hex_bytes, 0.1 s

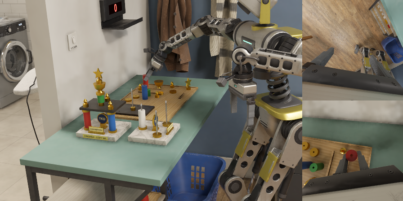R -66 729 2420, -57 82 0, -1 -1 100, 29. L 274 564 1386, 0 100 0, -26 0 96, 110. Base. Camera 793, -2 34 94, 100 5 0

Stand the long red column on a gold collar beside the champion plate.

800800800800800800D3F800800800800800800000800800800
